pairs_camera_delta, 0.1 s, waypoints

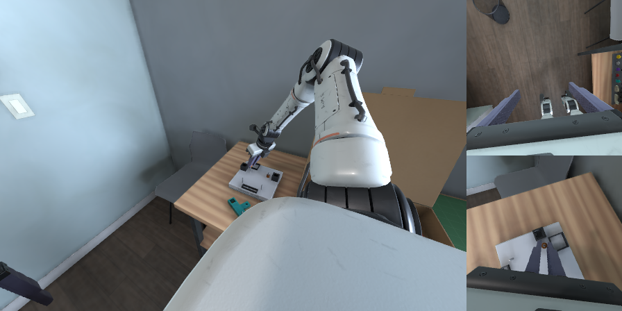R 96 44 824, -21 56 80, 85 -30 43, 15. L -402 310 252, 0 82 57, 50 -49 72, 128. Base. Head -60 34. Camera 591, 0 -82 -57

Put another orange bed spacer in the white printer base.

R: position x=+1 y=+7 z=+5 rotation rx=+0.0 ry=+0.5 rz=+0.3 grip=-8 | L: position x=+0 y=+0 z=+0 | base forward=+0 left=+0 turn_left=+0.0 | head pan=+0.1 tilt=+0.0
